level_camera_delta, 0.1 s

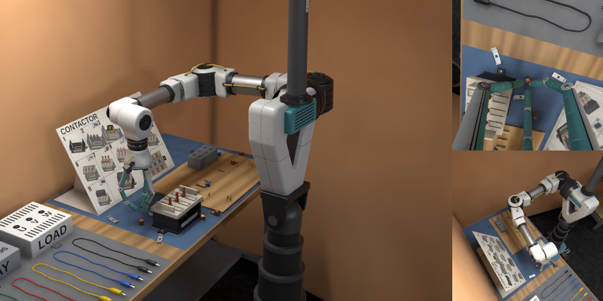R -243 1003 1737, 0 100 0, -70 0 71, 15, tips 0 -16 198, 12 7 198, -10 6 197. Base. Camera 1886, 1 42 91, 100 -2 0

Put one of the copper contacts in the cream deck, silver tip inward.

R500502500500500500506t500496502i504502502m493503503
